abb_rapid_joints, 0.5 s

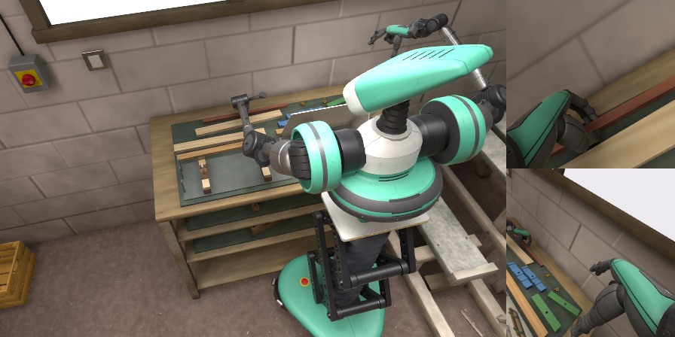R joints 57 62 -29 100 85 -68 5, 546 -270 351, 15 27 -95, 89 38 25, 96, tips 15 -12 123, 24 105 124, 6 106 125, -10 40 66, -21 39 60. L joints 53 19 -29 40 41 -39 2, 711 264 29, 14 -15 -98, -99 -2 -14, 14, tips 15 -30 124, 24 -59 125, 6 -59 125, -9 -40 58, -21 -39 53. Torso joints 333. Base. Camera -583 485 1141, 64 -12 -76, -23 -97 -4
T_ROB_R: MoveAbsJ [56.7,62.5,-29.0,99.8,85.2,-67.6,5.0], vmax, fine, tool0;
T_ROB_R: g_MoveTo 96.0;
T_ROB_R: Set_thumb [15.1,-12.3,123.0];
T_ROB_R: Set_index [23.9,105.4,124.3];
T_ROB_R: Set_middle [5.9,106.3,125.3];
T_ROB_R: Set_ring [-9.9,40.1,66.1];
T_ROB_R: Set_little [-21.2,38.9,59.8];
T_ROB_L: MoveAbsJ [52.9,19.3,-28.9,40.2,41.2,-39.3,2.5], vmax, fine, tool0;
T_ROB_L: g_MoveTo 14.4;
T_ROB_L: Set_thumb [15.1,-29.6,124.2];
T_ROB_L: Set_index [23.7,-59.1,125.3];
T_ROB_L: Set_middle [6.2,-58.8,125.1];
T_ROB_L: Set_ring [-9.4,-40.4,57.7];
T_ROB_L: Set_little [-21.1,-39.4,52.6];
Set_torso [333.4];
Set_base [0.0,0.0,0.0];

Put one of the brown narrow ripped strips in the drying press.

T_ROB_R: MoveAbsJ [56.7,62.5,-29.0,99.9,85.2,-67.7,5.1], vmax, fine, tool0;
T_ROB_R: Set_thumb [14.9,-12.0,123.1];
T_ROB_R: Set_index [23.1,105.6,124.3];
T_ROB_R: Set_ring [-10.0,40.2,65.8];
T_ROB_R: Set_little [-21.4,39.3,60.0];
T_ROB_L: MoveAbsJ [44.5,28.2,-26.7,61.4,39.8,-48.2,10.0], vmax, fine, tool0;
T_ROB_L: g_MoveTo 0.3;
T_ROB_L: Set_thumb [15.8,-45.5,119.1];
T_ROB_L: Set_index [22.8,-52.2,123.0];
T_ROB_L: Set_middle [5.6,-51.3,121.9];
T_ROB_L: Set_ring [-10.4,-41.4,56.7];
T_ROB_L: Set_little [-21.4,-41.4,50.7];
Set_base [0.0,-0.1,0.0];
